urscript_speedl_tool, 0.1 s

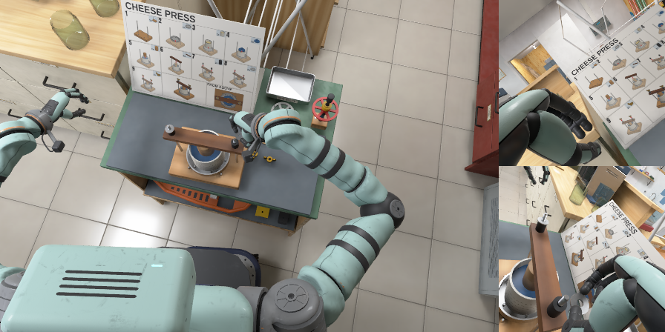R -27 824 328, -17 98 -13, -54 1 84, 9, tips 14 24 90, 15 54 92, 5 37 57. L -456 866 435, 30 89 35, -23 42 -88, 15, tips 13 -25 104, 18 -53 105, 4 -53 105. Base. Camera 1069, 0 96 29, 100 0 0

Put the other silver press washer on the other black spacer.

speedl(in_tool([0.051, 0.007, 0.010, 0.00, 0.00, 0.00]), a=5) # right
rq_move(237) # right
set_thumb([0.000, 0.000, 0.000]) # right
set_index([0.000, 0.000, 0.000]) # right
set_middle([0.000, 0.000, 0.000]) # right
speedl(in_tool([0.000, 0.000, 0.000, 0.00, 0.00, 0.00]), a=5) # left
rq_move(206) # left
set_thumb([0.000, 0.000, 0.000]) # left
set_index([0.000, 0.000, 0.000]) # left
set_middle([0.000, 0.000, 0.000]) # left
set_base([0.000, 0.000, 0.00])
